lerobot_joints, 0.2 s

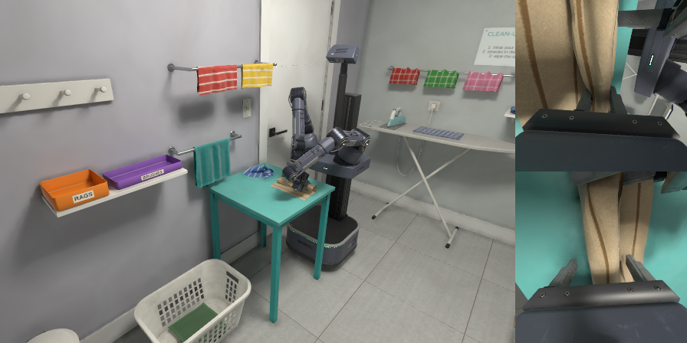R joints -37 51 -12 111 -39 23 -25, 432 -21 27, 21 -1 -98, 98 -3 21, 92. L joints -1 75 12 59 -17 103 -66, 436 98 32, -79 2 -62, -62 1 79, 29. Torso joints 443. Base. Camera 1764 925 796, -67 -62 -40, -68 73 1
{"right_j1.pos": -36.7, "right_j2.pos": 51.0, "right_j3.pos": -12.1, "right_j4.pos": 110.5, "right_j5.pos": -39.3, "right_j6.pos": 22.8, "right_j7.pos": -24.5, "right_grip.pos": 83, "left_j1.pos": -1.3, "left_j2.pos": 75.2, "left_j3.pos": 12.2, "left_j4.pos": 58.5, "left_j5.pos": -16.7, "left_j6.pos": 102.6, "left_j7.pos": -65.7, "left_grip.pos": 26, "t1.pos": 442.5, "forward.pos": 0.0, "left.pos": 0.0, "turn_left.pos": 0.0}

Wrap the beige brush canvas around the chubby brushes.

{"right_j1.pos": -35.8, "right_j2.pos": 51.5, "right_j3.pos": -11.7, "right_j4.pos": 109.3, "right_j5.pos": -39.2, "right_j6.pos": 23.3, "right_j7.pos": -25.3, "right_grip.pos": 81, "left_j1.pos": -1.2, "left_j2.pos": 75.2, "left_j3.pos": 12.3, "left_j4.pos": 58.5, "left_j5.pos": -16.7, "left_j6.pos": 102.6, "left_j7.pos": -66.0, "left_grip.pos": 22, "t1.pos": 442.6, "forward.pos": 0.0, "left.pos": 0.0, "turn_left.pos": 0.0}
